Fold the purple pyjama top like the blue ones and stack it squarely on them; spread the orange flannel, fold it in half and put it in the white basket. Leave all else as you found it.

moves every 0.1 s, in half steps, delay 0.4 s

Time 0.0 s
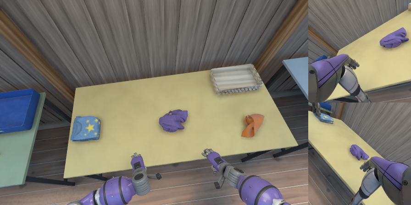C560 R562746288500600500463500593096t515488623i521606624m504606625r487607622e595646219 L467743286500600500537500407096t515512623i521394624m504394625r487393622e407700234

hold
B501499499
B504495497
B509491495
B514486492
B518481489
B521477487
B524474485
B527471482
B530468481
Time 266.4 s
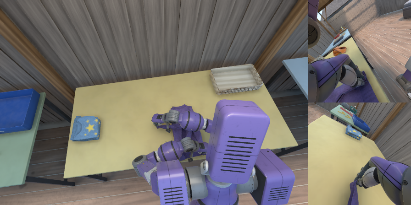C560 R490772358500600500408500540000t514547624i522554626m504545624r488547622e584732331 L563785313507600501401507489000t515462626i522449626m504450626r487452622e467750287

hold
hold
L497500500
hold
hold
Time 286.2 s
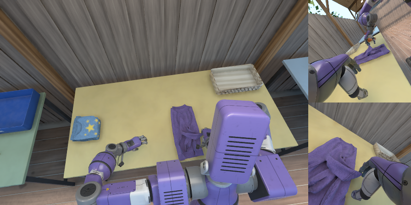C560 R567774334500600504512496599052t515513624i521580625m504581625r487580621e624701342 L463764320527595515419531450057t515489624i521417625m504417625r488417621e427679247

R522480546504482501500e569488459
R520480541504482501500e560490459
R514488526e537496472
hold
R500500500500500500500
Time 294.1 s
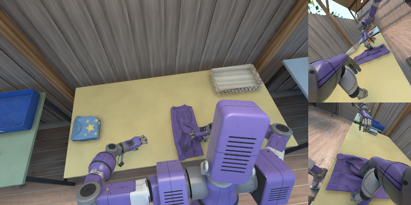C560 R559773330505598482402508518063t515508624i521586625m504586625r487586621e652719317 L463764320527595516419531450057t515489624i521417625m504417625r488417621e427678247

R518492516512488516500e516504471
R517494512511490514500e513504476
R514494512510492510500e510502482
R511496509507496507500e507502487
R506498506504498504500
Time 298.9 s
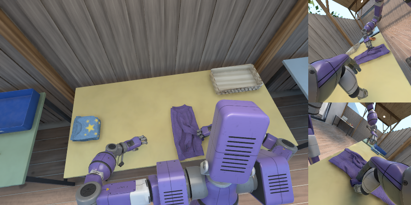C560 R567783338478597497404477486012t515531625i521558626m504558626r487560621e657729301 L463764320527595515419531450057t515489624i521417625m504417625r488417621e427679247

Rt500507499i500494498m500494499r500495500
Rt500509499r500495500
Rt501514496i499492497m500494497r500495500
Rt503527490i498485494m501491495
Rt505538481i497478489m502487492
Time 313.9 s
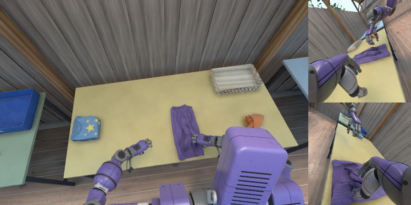C560 R557769325492600504412491546043t515518624i521576625m504576625r487577622e649737284 L473762317519597515426525438046t516483624i521423625m504422626r488423621e428690234

R508490575500526497500 L545500576497478506500
R508490575499526499500 L547502577494476506500
R508490578499528499500 L547502580494476506500e535544583
R507492577500526497500 L545502579494478506500
R501498571500522497500 L547508574496480504500
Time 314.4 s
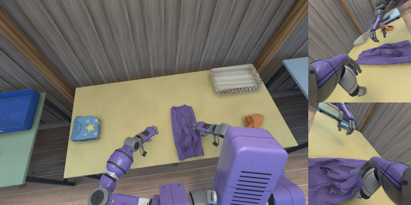C560 R558767343495600503422494563043t515518624i521576625m504576625r487577622e643737291 L484761336513598514437520425044t515483624i521424625m504424625r488423621e431704247

R497504566501516499500 L545514570496480504500
R497508566503514500500 L548516573494480503500
R496508565503514500500 L547516572494482503500
R496508565501514501500 L547518572496482504500
R496506565501514501500 L547518572496482504500
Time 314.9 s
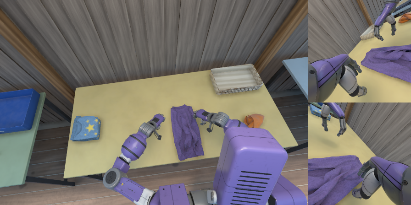C560 R561765363498600502439497579043t515518624i521576625m504576625r487577622e634736299 L496762357507599511453513413044t515483624i521423625m504424625r488423621e441716268

R496506565503514500500 L545516570494482503500
R496506562503512500500 L545516567494482503500
R498504538503508500500 L526512539
L510506513
hold
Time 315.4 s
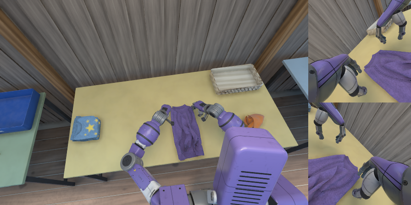C560 R560767381498600503450496587043t515518624i521576625m504576625r487577622e624734305 L509766377503600507469508405044t515483624i521423625m504424625r488423621e459723287

L499500499
hold
hold
R501502501
L499502501
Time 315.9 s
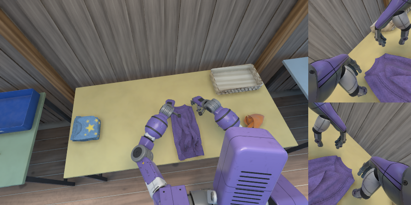C560 R559768389498600504456495590043t515518624i521576625m504576625r487577622e618732309 L515768386502600505476505403044t515483624i521423625m504424625r488423621e470723296

hold
hold
hold
R488518517496502499500 L507518521496496501500
R478538532492506497500 L515538541491492503500
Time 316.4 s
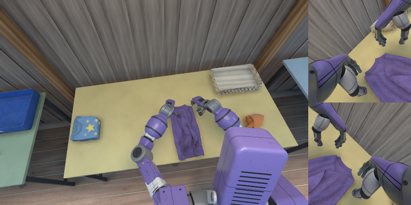C560 R559768390498600505456495590043t515518624i521576625m504576625r487577622e618732309 L515768386501600505476505403044t515483624i521423625m504424625r488423621e470723295

R472548538490506496500 L519548551489492503500
R475544535492506494500 L517546550489494503500
R483534522494506497500 L512534533493496501500
R491526511497504497500 L507526516499496501500
R494522506499502499500 L503524509499496501500
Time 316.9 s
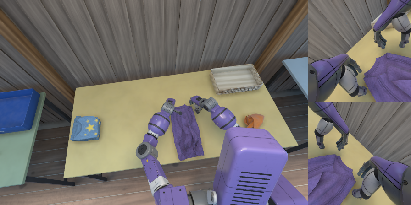C560 R557773394499600500458500591044t515518624i521576625m504576625r487577622e613731311 L517773392500600500479500402044t515483624i521423625m504424625r488423621e477722299

R494520506500502500500 L503522506
R499520504 L501518504
R499516501 L501516501
R500512500 L501514501
R500512500 L500512500
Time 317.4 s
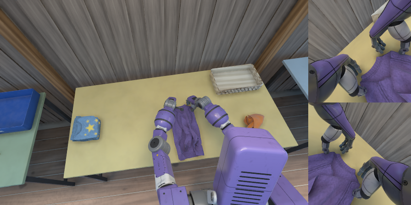C560 R553782398502600495462505592043t515518624i521576625m504576625r487577622e599726314 L519782398500600495483495402044t515483624i521423625m504424625r488423621e494719306

L500508500
R500504500
hold
Lt501499500
hold
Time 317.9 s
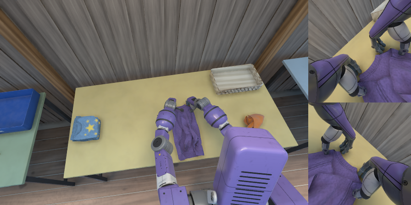C560 R553786399502600495462505592044t515517624i521576625m504576625r487577622e598727314 L519786398499600495483495402045t515483624i521423625m504424625r488423621e497720307

Rt500504500i500498500m500497500r500497500 Lt501497500i500503500m500503500r500502500
R501504499t500506500i500495500m500495500r500495500 L500504497t500495500i500505500m500505500r500505500
Rm500495500r500495500 L499506496m500505500
R501506499t500505500i500495500m500495500r500495500 L499506496t500495500i500505500m500505500r500505500
R501506499t500505500i500495500m500495500r500495500 Lt501495500i500505500m500505500r500505500
Rm500495500r500494500 L497506497i500505500m500505500
R501506499t501505500i500495500m500495500r500494500 L497506497t501495500i500505500m500505500r500505500
R501506499t501506500i500495500m500495500r500494500 L497506497t501495500i500505500m500505500r500505500
